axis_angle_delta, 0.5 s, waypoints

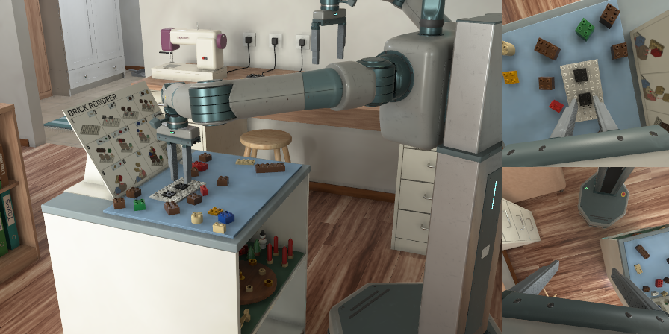R 507 -127 330, 0 0 -100, 0 100 0, 128. L 555 512 47, 0 0 -100, 97 26 0, 38. Camera -720 1439 685, 67 -65 -36, -70 -72 -2

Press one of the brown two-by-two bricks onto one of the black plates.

right position: -0.1 0.0 0.0
left position: -10.0 3.2 1.0; rotation: 0.05 0.00 -1.00 9.7; gripper: 4.2
